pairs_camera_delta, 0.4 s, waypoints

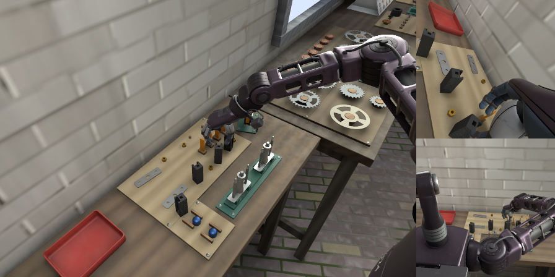R 29 8 820, -1 71 70, -100 -5 4, 33, tips 13 17 104, 20 62 105, 5 62 105, -8 34 55, -18 32 50. Base. Camera 1536, 1 -71 -70

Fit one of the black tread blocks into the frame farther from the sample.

position x=+1 y=+15 z=+14 rotation rx=-0.1 ry=+0.0 rz=-0.6 thumb thumb_x=+0 thumb_y=+0 thumb_z=+0 index index_x=+0 index_y=+0 index_z=+0 ring ring_x=+0 ring_y=+0 ring_z=+0 little little_x=+1 little_y=+0 little_z=-1 | base forward=+0 left=+0 turn_left=+0.0
